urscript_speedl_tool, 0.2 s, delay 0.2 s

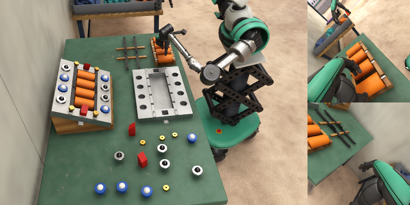R 73 920 1907, -1 100 0, -92 0 -38, 96, tips 15 -12 123, 23 106 124, 6 106 125, -10 40 66, -21 39 59. L 65 971 1450, -1 100 0, 12 0 -99, 52, tips 15 -13 124, 24 -80 125, 7 -80 125, -10 -40 66, -21 -39 59. Base. Camera 1061, 0 70 72, 100 0 0

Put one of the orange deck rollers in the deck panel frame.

speedl(in_tool([0.000, 0.000, 0.000, 0.00, 0.00, 0.00]), a=5) # right
rq_move(0) # right
set_thumb([0.000, 0.000, 0.000]) # right
set_index([0.000, 0.000, 0.000]) # right
set_middle([0.000, 0.000, 0.000]) # right
set_ring([0.000, 0.000, 0.000]) # right
set_little([0.000, 0.000, 0.000]) # right
speedl(in_tool([0.000, 0.002, 0.088, 0.00, 0.00, 0.00]), a=5) # left
rq_move(117) # left
set_thumb([0.000, 0.000, 0.000]) # left
set_index([0.000, 0.000, 0.000]) # left
set_middle([0.000, 0.000, 0.000]) # left
set_ring([0.000, 0.000, 0.000]) # left
set_little([0.000, 0.000, 0.000]) # left
set_base([0.000, 0.000, 0.00])
